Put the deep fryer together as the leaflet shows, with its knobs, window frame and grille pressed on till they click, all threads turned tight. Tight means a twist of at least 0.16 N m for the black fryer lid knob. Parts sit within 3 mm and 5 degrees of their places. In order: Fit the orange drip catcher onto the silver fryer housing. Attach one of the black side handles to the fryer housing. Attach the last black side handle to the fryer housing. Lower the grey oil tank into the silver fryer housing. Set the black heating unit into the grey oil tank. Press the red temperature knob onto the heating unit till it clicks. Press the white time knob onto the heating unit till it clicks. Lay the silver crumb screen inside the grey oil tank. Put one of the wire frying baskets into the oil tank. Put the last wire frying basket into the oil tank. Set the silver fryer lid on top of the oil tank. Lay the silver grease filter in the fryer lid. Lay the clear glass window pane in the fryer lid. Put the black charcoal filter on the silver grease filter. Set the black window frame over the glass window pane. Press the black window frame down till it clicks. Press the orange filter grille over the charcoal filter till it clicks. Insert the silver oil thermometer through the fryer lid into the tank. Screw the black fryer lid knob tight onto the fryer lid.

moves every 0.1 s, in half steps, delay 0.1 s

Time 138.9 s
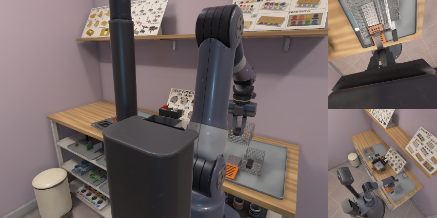C518 R577588438501600499584499446021e536493374

R402488552
R402488552
R405490553
R405490553
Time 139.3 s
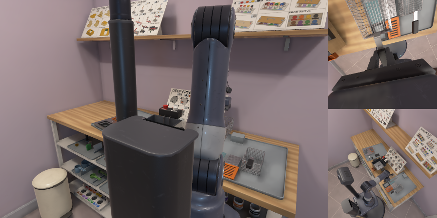C518 R555585449501600500584499446021e534493376

R402488552503498500500
R402488552
R402490552
R403490554
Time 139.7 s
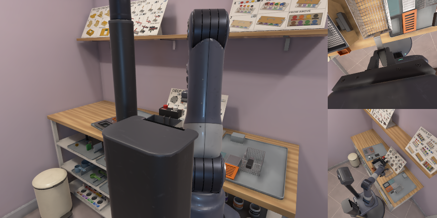C518 R534583460501600500585499447021e531494383

R403490554
R404490551503498500500
R404490551
R404490551
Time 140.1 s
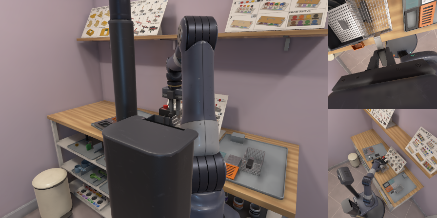C518 R513580472502600501585499448021e525498394

R410496549
R421506541
R451524525
R481538508
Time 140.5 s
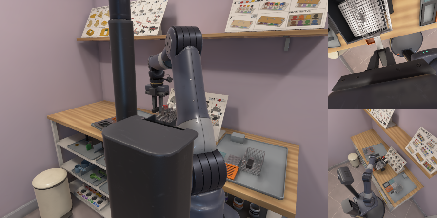C518 R494581482501600501585499448021e518503404

R500528500
hold
hold
hold
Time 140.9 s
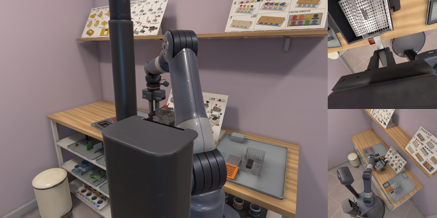C518 R493586483501600501585500448021e517503405

hold
hold
R502498496
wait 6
R503512498503498500500
R504526495
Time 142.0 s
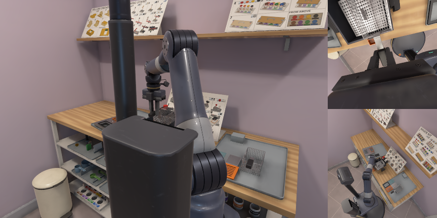C518 R493586482501600501585500448021e517503405

R502536496
R502544499
R502552499
R502560496
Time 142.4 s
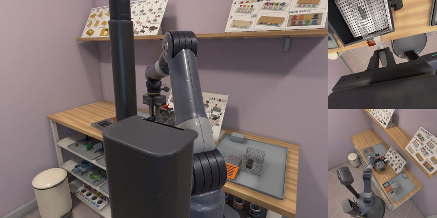C518 R493595482501600502586500449021e517505408

R500556497
R502546499
R502526499
hold
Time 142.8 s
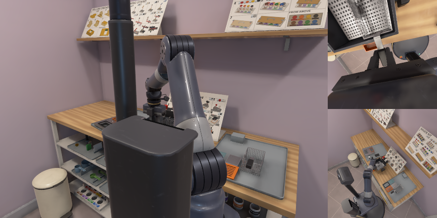C518 R493607482501600502586500449021e515507412

hold
hold
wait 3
R502504499
R502510499
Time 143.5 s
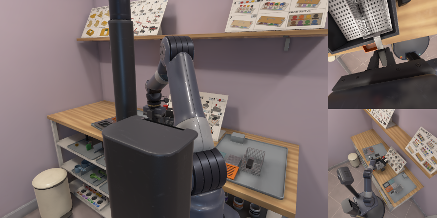C518 R493607482501600502586500448021e515507412

R502512499
R502510499
hold
hold
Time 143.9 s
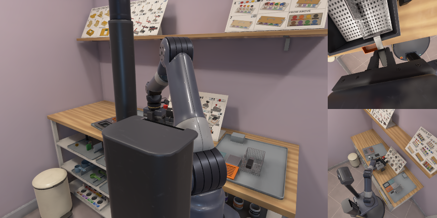C518 R493610482501600502586500449021e515508413

hold
R500498497500500500510
R500498497500500500507
hold
R502498499
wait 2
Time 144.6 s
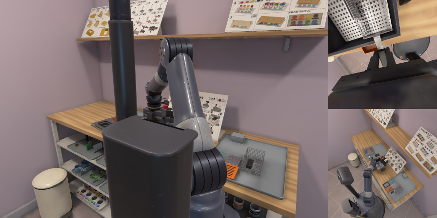C518 R493610482501600502586500448026e515508413

hold
hold
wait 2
R502470499500500500506
R505442497
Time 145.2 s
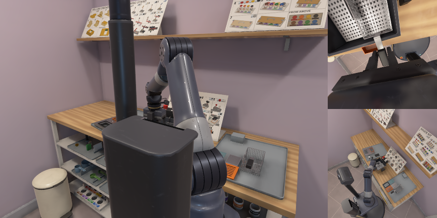C518 R493610482501600502586500448028e515507412

R522432487
R544438476
R571464465
R588494455500502500500
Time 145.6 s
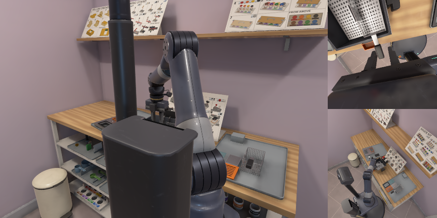C518 R500596479501600502586501449034e521501403

R597508451
R599508450
R599508450497500500500
R596508449497502500500
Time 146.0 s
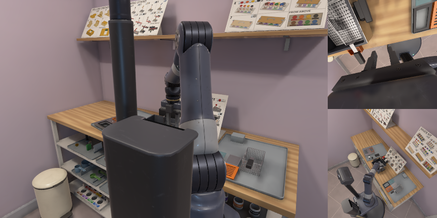C518 R522598468500600502585501448034e529497394

R596508449
R598506448
R599506450
R597508451
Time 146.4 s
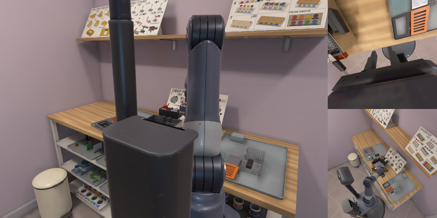C518 R543600457500600501585501447034e534495386

R599510450499502498500
R597508451
R597508451
R596508449497502500500
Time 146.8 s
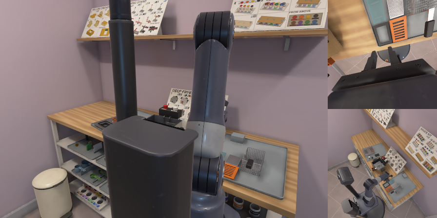C518 R564602446500600501584501446034e539494382

R599508450
R599510450
R597510451
R593510454
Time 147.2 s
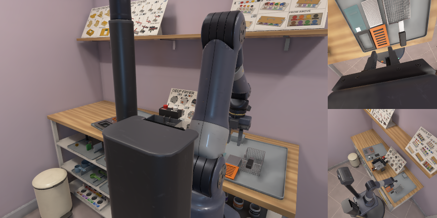C518 R585604435500600500584500446034e545495382

R567520467
R536528482
R515520494
R504506499500502500500
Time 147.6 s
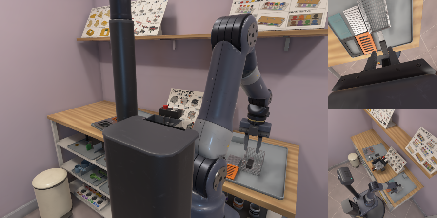C518 R597609429500600500584500446034e551497384

hold
hold
hold
hold
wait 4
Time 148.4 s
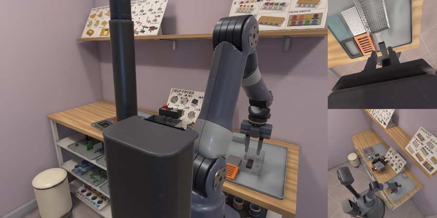C518 R597609429500600500583500445034e551497384

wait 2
R497522500
R497544500
R499550498
R499548498
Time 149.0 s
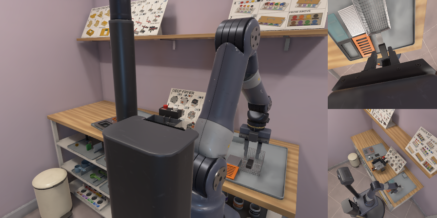C518 R597617429500600500583500445034e555499388

R499538498
R499526498
R500512497
hold
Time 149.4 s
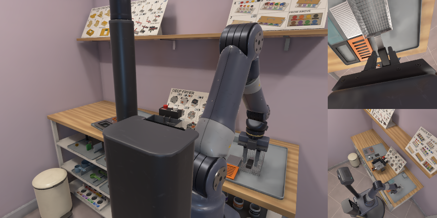C518 R597623429500600500583500445034e558501391

R500500500
hold
R500500500500500500466
hold
hold
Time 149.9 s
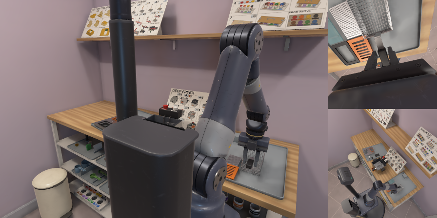C518 R597623429500600500583500445024e558501391

hold
hold
hold
R500472497
R499440498
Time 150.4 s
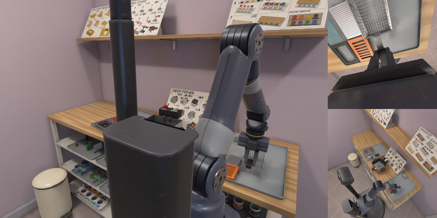C518 R597622429500600500583500445021e557500390

R494414502
R486404508
R465408520
R441424532
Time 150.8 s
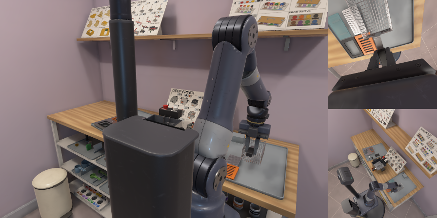C518 R595604430500600500583500445021e546495381

R423448540
R413468547502498499500
R408476550
R407478549
